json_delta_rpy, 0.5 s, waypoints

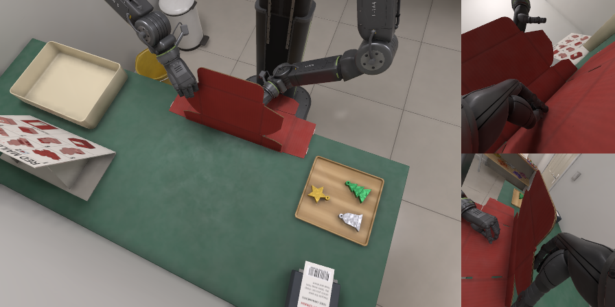R 428 -111 187, 1 0 -100, 53 85 1, 48, tips 18 -26 96, 17 33 94, 4 36 96, -9 35 93, -17 32 78. L 367 21 12, 63 -29 -72, -65 30 -70, 0, tips 12 -40 99, 22 -39 105, 3 -40 105, -10 -38 102, -24 -40 92. Base. Camera 778 244 869, -29 -22 -93, -40 91 -9

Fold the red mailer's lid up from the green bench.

{"right": {"position": {"x": -94.8, "y": 0.1, "z": -43.7}, "rotation": {"roll": -0.3, "pitch": 0.7, "yaw": 17.3}, "grip": 0.62, "thumb": {"thumb_x": 0.2, "thumb_y": 0.1, "thumb_z": -0.5}, "index": {"index_x": 1.2, "index_y": 5.9, "index_z": 7.4}, "middle": {"middle_x": -0.2, "middle_y": -0.3, "middle_z": -0.1}, "ring": {"ring_x": 0.3, "ring_y": 0.5, "ring_z": 0.3}, "little": {"little_x": 0.1, "little_y": -0.1, "little_z": -0.1}}, "left": {"position": {"x": 0.2, "y": -0.1, "z": -2.4}, "rotation": {"roll": 0.0, "pitch": 0.3, "yaw": 0.0}, "thumb": {"thumb_x": -3.1, "thumb_y": 3.0, "thumb_z": 1.9}, "index": {"index_x": 0.6, "index_y": -1.1, "index_z": -0.2}, "middle": {"middle_x": 0.5, "middle_y": 0.7, "middle_z": -0.4}, "ring": {"ring_x": 0.0, "ring_y": 0.1, "ring_z": 0.0}, "little": {"little_x": 0.1, "little_y": 0.0, "little_z": 0.0}}, "base": {"forward": 0.0, "left": -0.1, "turn_left": 0.0}}
